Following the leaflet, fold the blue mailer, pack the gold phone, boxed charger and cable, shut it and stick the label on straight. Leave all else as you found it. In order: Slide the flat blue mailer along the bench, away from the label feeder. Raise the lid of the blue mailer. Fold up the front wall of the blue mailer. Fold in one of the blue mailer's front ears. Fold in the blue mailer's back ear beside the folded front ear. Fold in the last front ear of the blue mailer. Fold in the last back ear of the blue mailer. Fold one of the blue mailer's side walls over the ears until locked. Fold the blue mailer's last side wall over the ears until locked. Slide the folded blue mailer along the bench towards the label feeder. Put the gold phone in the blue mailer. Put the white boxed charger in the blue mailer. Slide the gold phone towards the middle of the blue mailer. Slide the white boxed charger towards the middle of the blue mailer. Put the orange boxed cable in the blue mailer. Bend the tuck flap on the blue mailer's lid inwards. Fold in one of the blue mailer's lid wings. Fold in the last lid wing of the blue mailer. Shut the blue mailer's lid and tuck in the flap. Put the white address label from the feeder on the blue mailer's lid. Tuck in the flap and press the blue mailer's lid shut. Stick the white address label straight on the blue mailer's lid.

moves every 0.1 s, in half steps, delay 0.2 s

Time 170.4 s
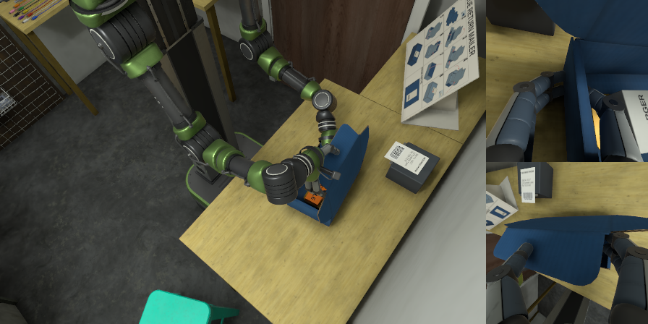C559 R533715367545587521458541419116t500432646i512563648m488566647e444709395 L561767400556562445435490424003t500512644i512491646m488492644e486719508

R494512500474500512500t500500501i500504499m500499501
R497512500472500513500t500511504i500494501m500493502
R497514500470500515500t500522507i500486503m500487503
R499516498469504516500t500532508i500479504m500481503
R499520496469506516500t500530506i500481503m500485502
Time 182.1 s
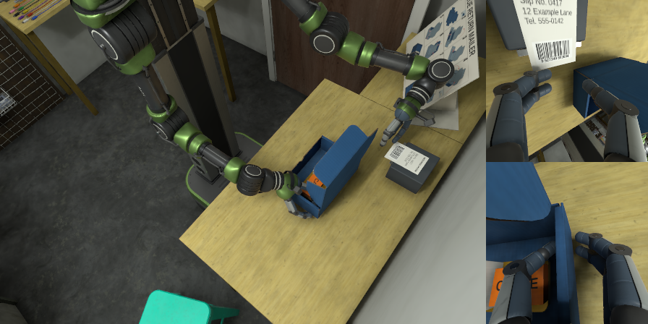C559 R522766360560567456433511426023t500479645i512520647m488519647e411719427 L589744408463586466434450444045t500532646i512470647m488470646e546689476

Rm500495500
Rt500504500i500495500m500495500
Rt500504500i500495500m500495500
Rt500504500i500495500m500497500
Rt500504500i500495500m500500499
Rt500504500i500495500m500500499
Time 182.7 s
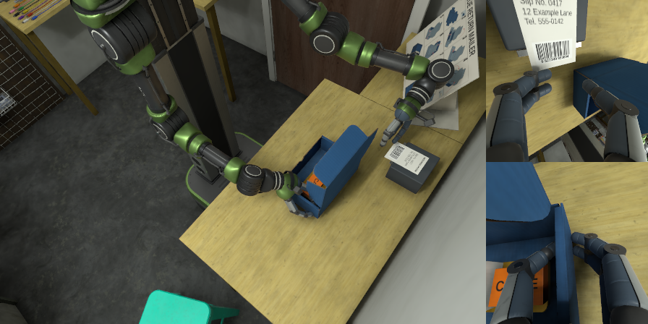C559 R522766360559567456433511427011t500486645i512513647m488514647e411719427 L589744408463586466434450444045t500532646i512470647m488470646e546689476

Rt500504500i500500499
Rt500507497i500493497m500493498
Rt500518490i500483492m500483493
Rt500527482i500474487m500475488
Rt500527482i500474486m500475487
L482500494500502500500
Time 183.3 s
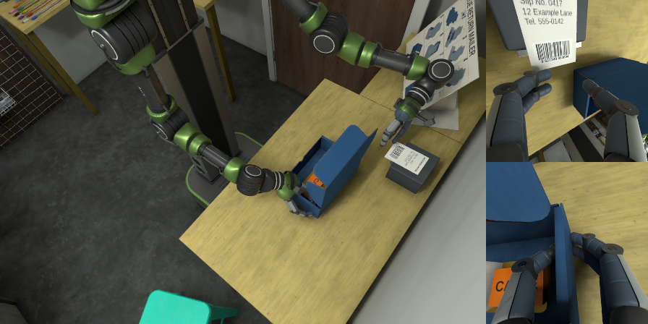C559 R522766360559567456433511427003t500491644i512510646m488512646e411719426 L589744407463586466434450444045t500532646i512470647m488470646e546689476

R497498503499500498500m500476488 L461504486501504502500
R497510503496500495500 L444504496501502502500
R495524504492502491500 L435504519500496503500
R495530504491502489500 L432502537495484504500
L429500543490472503500
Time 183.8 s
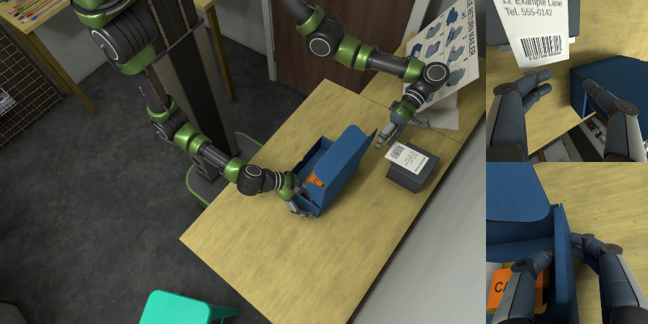C559 R522766360560566455433511427003t500491644i512510646m488512646e410719427 L583745407462586467434450444045t500532646i512470647m488470646e540695477

L425500532482462500500
L419500516476458494500
L416496498477454483500t500502500
L415492481481452472500
L426490466482454460500t500505500
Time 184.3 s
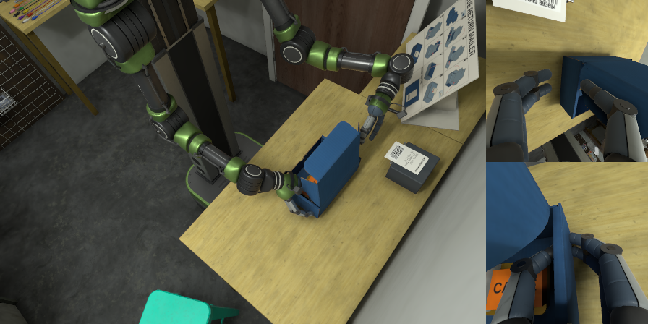C559 R522766360560566454432510427003t500490644i512509646m488511645e411719426 L569745412474583450447444436041t500528645i512470647m488470646e517712491

L442490457481458453500
L461490452480466449500t500506501
L477492451481474447500
L488492449484482448500
L497492450487488451500t500505501
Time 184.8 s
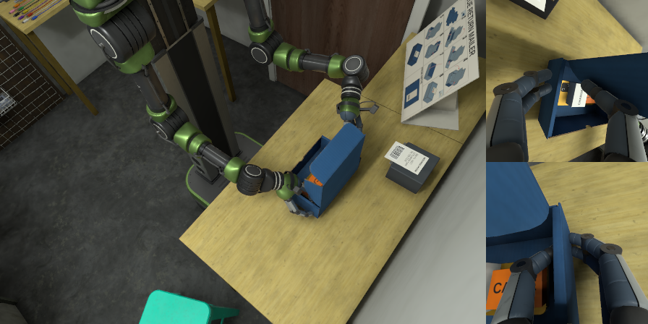C559 R522766360559566454432510427003t500490644i512509646m488511645e411719426 L559744405513577438450451429043t500530645i512470647m488470646e492719503

L507494449489492459500
L515496450490492469500t500505500
L516498460492494481500
hold
Lt500502500
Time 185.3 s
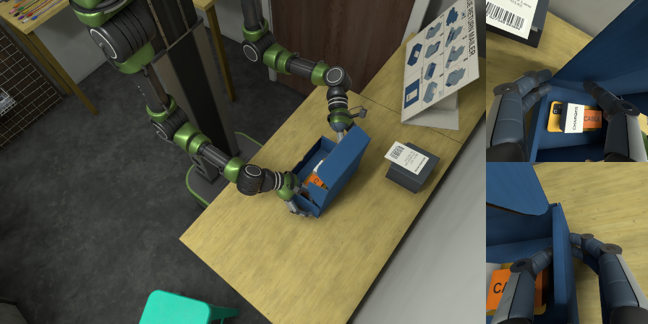C559 R522766360559566454432510427003t500490644i512509646m488511645e411719426 L561742396536566434443459428047t500534645i512470647m488470646e489719505

Lt500501501
L503500495
hold
Lt500501500
hold
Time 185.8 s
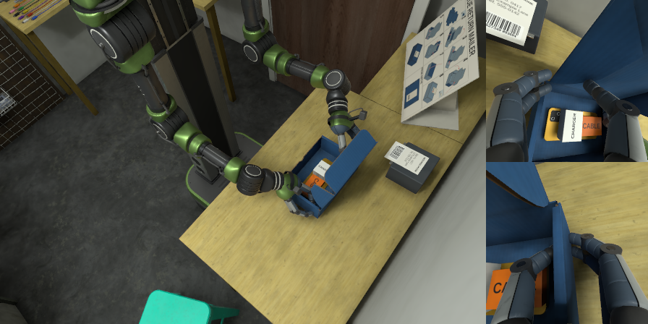C559 R522766360560566454432510427003t500490644i512509646m488511645e411719426 L561742395538564433443459429046t500533646i512470647m488470646e489719504

Lt500501500
Lt500500501
L483502517t500499500
L460502545
L443502575
L439502595
L454500582
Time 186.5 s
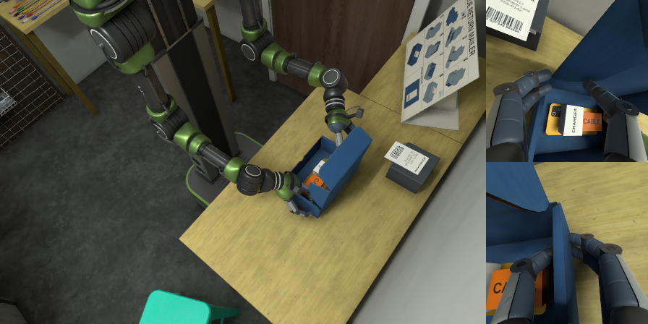C559 R522766360559566454432511427003t500490644i512509646m488511645e411719426 L557742400538564433443459429045t500532646i512470647m488470646e484719509

hold
L488500520
hold
hold
hold
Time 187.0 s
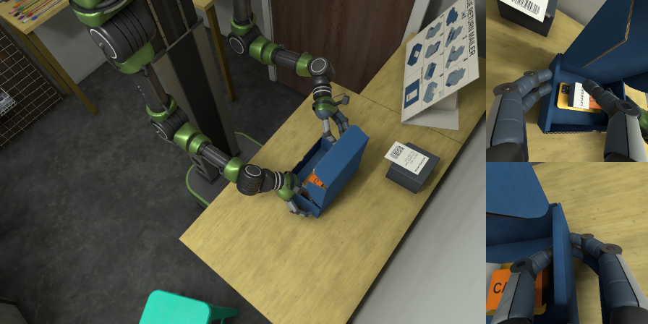C559 R522766360559566454432510427003t500490644i512509646m488511645e411719426 L551742411538564433443459429045t500532646i512470647m488470646e475718517

hold
hold
L502502496
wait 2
L502502496
hold
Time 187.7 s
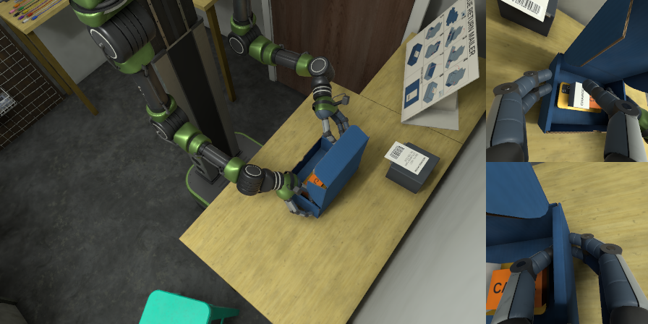C559 R522766360559566454432510427003t500490644i512509646m488511645e411719426 L551742411538564433443459429045t500532646i512470647m488470646e476718517

L500502497
hold
Rt500526485i500479489m500479490 Lt500501500i500498500m500498500
R497522505t500512494i500490496m500490496 L505474522508502494500t500510500i500490500m500490500
R497514505t500499500i500501500m500501500 L511436553515506484500t500518500i500482500m500482500
R497510505t500498500i500502500m500502500 L516400581523510478500t500519500i500481500m500481500
R497506505t500498500i500503500m500503500 L514382590526510475500m500487500
R493484511495498494500t500497500i500504500m500503500 L504368560526508475500
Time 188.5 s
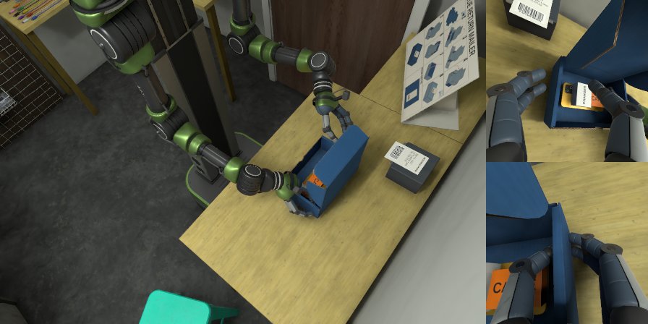C559 R522766360559566454432510427007t500487644i512511646m488513646e411719427 L553735416540566436439467428076t500548646i512454647m488454647e474718517

R486452517500498500500t500490500i500511500m500509500 L490358513522504476500
R474424525501498502500t500480501i500519501m500518501 L480354470519502476500
R464408531t500475501i500525501m500524501 L474356446516504479500
R456408538t500473501i500528501m500528501 L480388428514518483500
R453408540t500473500i500528500m500528500 L491430416512538490500
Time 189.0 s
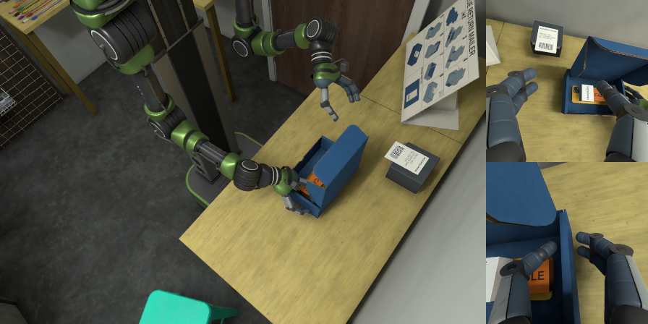C559 R519757363559567455433511426044t500468645i512529647m488530647e407719429 L552708419549567444432489427088t500553646i512448647m488448647e482719511

R437420504506500513500t500473500i500528499m500528499 L503468405510554494500
R414436452513498531500t500476500i500523500m500523500 L509488400511564498500
R405454405522496547500i500515500 L511496399510570499500
R412470378527496556500t500491499i500510499m500510499 L511498399510570499500
R462488369530498556500 L511498399510570499500
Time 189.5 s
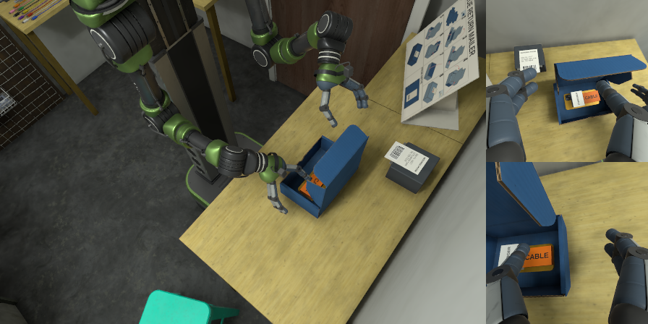C559 R508743363554573459433508426119t500431646i512567647m488568647e404718433 L551700403535570437414497449088t500553646i512448647m488448647e498717496

R529504367534500552500t500498500 L511498399511570498500
R585516369535500547500m500501500 L509510418509556498500
R619520372535500544500 L508528448
R632522414528498536500 L505544478
R638524477523494527500 L499548496
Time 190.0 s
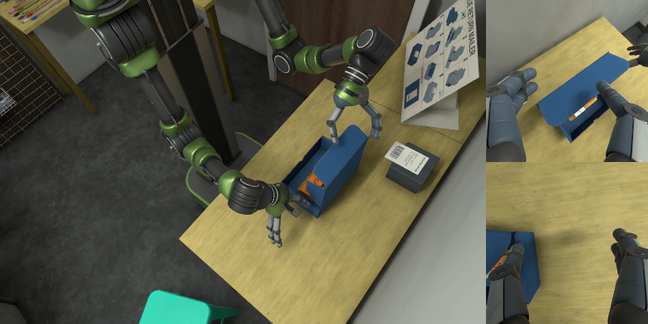C559 R511745336523595480433501426126t500425646i512573647m488574646e433713399 L553702383506574433400500492088t500553646i512448647m488448647e517707474

R642530539516490518500 L491548508499502496500
R645536581510488512500 L485546516499500493500
R642542608507490508500 L479544521499500490500
R632544624504492505500 L474544525501500489500
R620546637503494503500 L471540528502500490500t500499500
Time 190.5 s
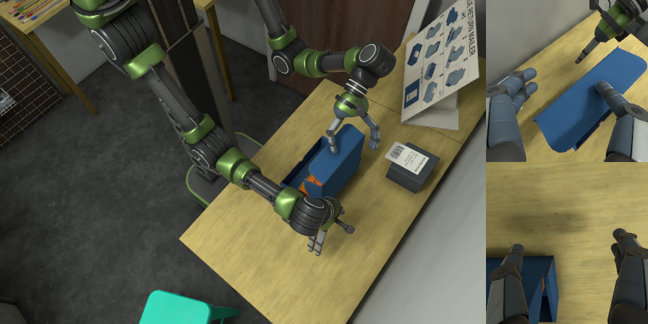C559 R538751340509599493437500422126t500425646i512573647m488574646e456700387 L552711383506574433400503494088t500554646i512448647m488448647e514709478

R609544646 L466534531502500490500
R585536624 L463530534501500492500
R550522583 L463528534501498492500t500498500
R518510545 L465528533501498492500
R492502525 L468528527501498492500
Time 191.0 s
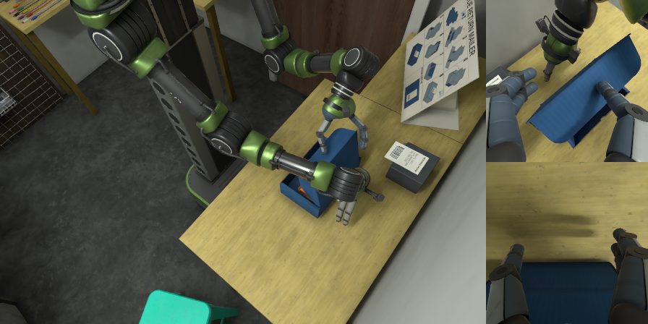C559 R558759364507600494439500420126t500425646i512573647m488574647e467696395 L546717389510574433401509494088t500554645i512448647m488448647e506714485

R479500521 L471528522501500492500
R473500523 L473528521502500493500
R473498523 L474530519502500493500
R471500525 L476530521502498493500
R471498525 L480524517500498494500
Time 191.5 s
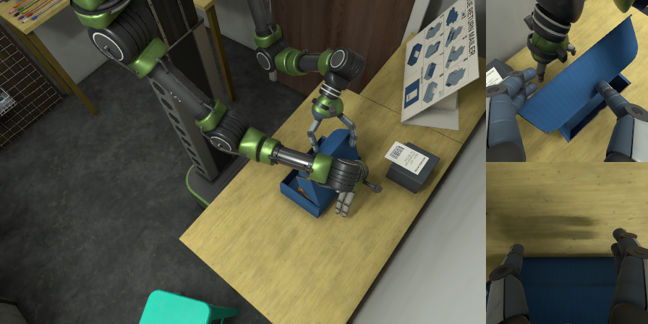C559 R555760369508599494439500420126t500425646i512573647m488574647e463700398 L540723393514574434401513494088t500553645i512448647m488448646e500716491

R471500525
R477498519 L489516509499500496500
R485500513 L486524512500498494500
L482536516501498492500t500500501
L479542518501496489500
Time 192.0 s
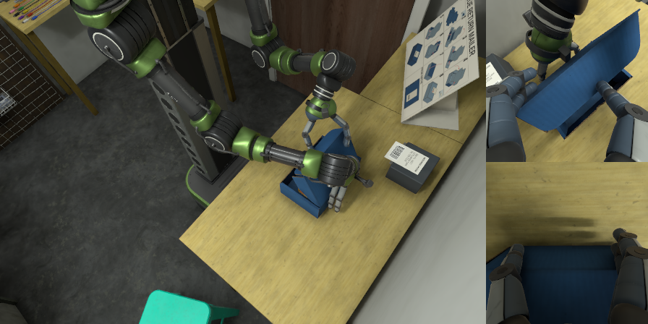C559 R551760373508599494439500420126t500425646i512573647m488574647e458704402 L538727396517573434402516494088t500553645i512448647m488448646e496718495

L477546519501498489500
L479548518501496489500
L479550515501496486500
L480550514503494485500t500497500i500502500m500504501
L480550514501494486500t500494500i500504500m500507501
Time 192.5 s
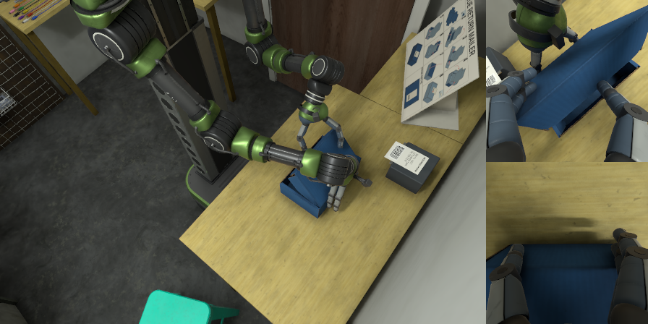C559 R551760373508600494439500421126t500425646i512573647m488574646e458705402 L534735399523572435403524492090t500554646i512448647m488446646e489719503

Rm500499500 L482550516501496489500
L485542513t500495500
L489526509500498497500
hold
Lt500498500m500505500
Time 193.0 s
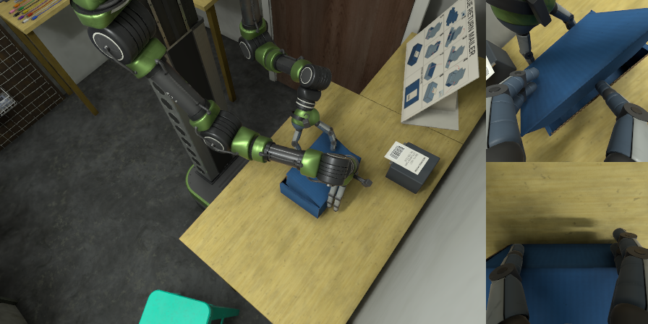C559 R551760373508600494439500421126t500425646i512573647m488573647e458705402 L531743402529571436405531491085t500552646i512452647m488447647e485719509

Lt500499500i500499500m500504500
Rm500501500 Lt500500501i500498500m500503500
Lt500501500
Rt500500499 Li500498500m500502500
hold
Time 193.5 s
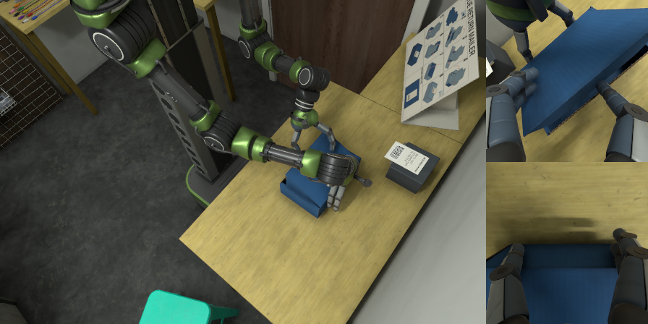C559 R551760373508600494439500421126t500425646i512573647m488574646e458705402 L531744402530571436405531491087t500553646i512451647m488447646e484719510

hold
Rt500499500 Li500499500
hold
Rt500499500 L494504505498500504500i500499500
Rt500499500 L489508509498502510500
Rm500499501 L486512512497504515500
L486512512497504518500t500497501i500501500m500504501
